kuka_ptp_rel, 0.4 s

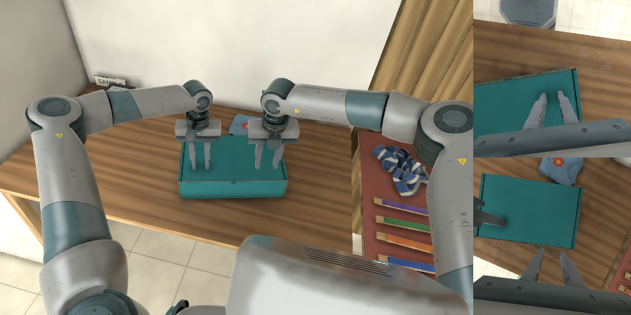R joints 109 2 -107 80 -75 73 59, 644 101 175, 13 4 -99, 27 -96 0, 41. L joints 102 45 -108 91 99 -80 59, 653 311 102, -2 -1 -100, -27 96 0, 30. Torso joints 648. Base. Camera -14 57 840, 70 14 -70, 23 -97 3

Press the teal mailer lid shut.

L: PTP_REL {A1 -0.20, A2 0.00, A3 -0.02, A4 0.00, A5 -0.14, A6 0.17, A7 0.02}
